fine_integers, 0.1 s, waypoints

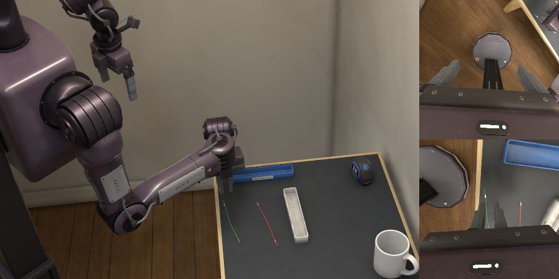R 427 -173 867, 0 0 -100, 88 -47 0, 14. L 306 62 1172, 0 0 -100, 0 -100 0, 110. Camera -349 -1135 2134, 46 59 -66, 73 -67 -10
42748,-17277,86744,26910,16105,9,1439,30627,6171,117241,-31405,3,31,11000

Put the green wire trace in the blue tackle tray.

42116,-16559,86739,26931,16206,-49,1439,30704,6100,117224,-31404,1,16,11000
